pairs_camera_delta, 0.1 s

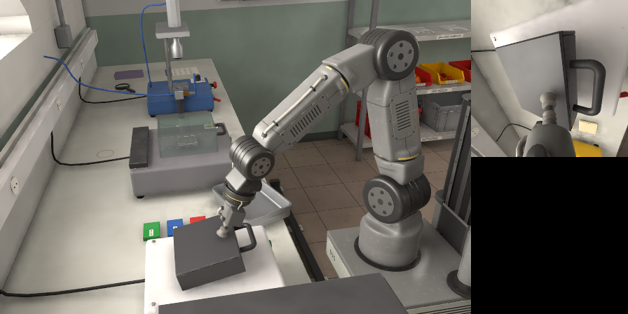R -29 172 951, -31 86 40, 93 18 33, 40. Camera 791, -3 -88 -47

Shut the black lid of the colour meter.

position x=+10 y=+14 z=+9 rotation rx=+0.0 ry=+0.0 rz=-0.1
